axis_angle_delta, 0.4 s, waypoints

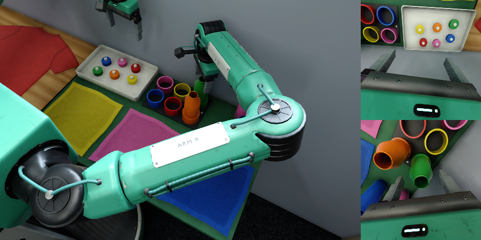R 618 -237 146, 0 2 -100, 63 78 1, 79. L 574 61 254, 0 0 -100, 0 100 0, 110. Base. Camera 76 -476 841, 44 26 -86, 56 -83 4

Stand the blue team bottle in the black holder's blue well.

right position: -1.1 -3.3 4.8; rotation: -1.00 -0.09 -0.01 0.4
left position: 0.0 0.1 0.0; rotation: -0.44 -0.90 -0.01 0.1
